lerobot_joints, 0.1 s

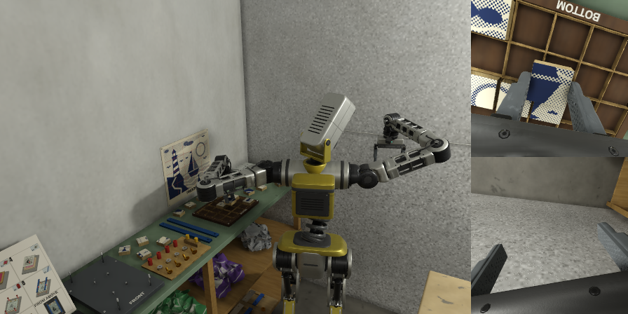R joints -4 112 29 116 -59 101 -144, 313 -344 235, 0 0 -100, 0 100 0, 110. L joints 96 134 -91 135 -82 97 -105, 139 434 60, -4 -15 -99, -96 29 0, 45. Torso joints 327. Base. Camera -1494 -64 920, 90 25 -35, 25 -97 -6
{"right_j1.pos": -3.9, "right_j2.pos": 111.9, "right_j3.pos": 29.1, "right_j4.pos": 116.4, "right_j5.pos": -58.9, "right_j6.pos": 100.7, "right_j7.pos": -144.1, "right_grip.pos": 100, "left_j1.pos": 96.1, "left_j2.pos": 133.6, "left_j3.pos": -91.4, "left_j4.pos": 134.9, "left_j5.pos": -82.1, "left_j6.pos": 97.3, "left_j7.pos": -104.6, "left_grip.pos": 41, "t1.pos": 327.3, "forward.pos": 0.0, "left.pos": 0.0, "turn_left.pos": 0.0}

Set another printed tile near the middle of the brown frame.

{"right_j1.pos": -3.9, "right_j2.pos": 111.8, "right_j3.pos": 29.0, "right_j4.pos": 116.5, "right_j5.pos": -59.1, "right_j6.pos": 100.6, "right_j7.pos": -144.1, "right_grip.pos": 100, "left_j1.pos": 93.4, "left_j2.pos": 136.3, "left_j3.pos": -91.2, "left_j4.pos": 135.7, "left_j5.pos": -82.0, "left_j6.pos": 95.5, "left_j7.pos": -109.2, "left_grip.pos": 32, "t1.pos": 328.9, "forward.pos": 0.0, "left.pos": 0.0, "turn_left.pos": 0.0}
